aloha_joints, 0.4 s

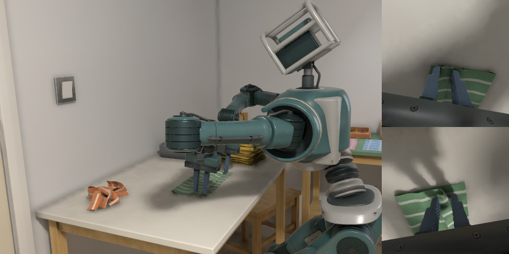R joints 97 27 -101 123 -96 82 4, 354 -59 802, 13 -1 -99, -99 -4 -12, 21. L joints 100 54 -105 136 -98 81 -5, 340 180 804, 13 1 -99, 99 6 13, 20. Torso joints 251. Base. Camera -162 1244 1237, 44 -88 -19, -90 -44 -4
[1.746, 0.943, -1.824, 2.366, -1.711, 1.407, -0.079, 0.19, 1.696, 0.478, -1.755, 2.144, -1.671, 1.424, 0.062, 0.19, 0.251, 0.000, 0.000, 0.000]

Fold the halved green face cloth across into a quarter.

[1.739, 0.943, -1.820, 2.353, -1.669, 1.408, -0.098, 0.21, 1.690, 0.476, -1.747, 2.143, -1.639, 1.429, 0.057, 0.19, 0.251, 0.000, 0.000, 0.000]
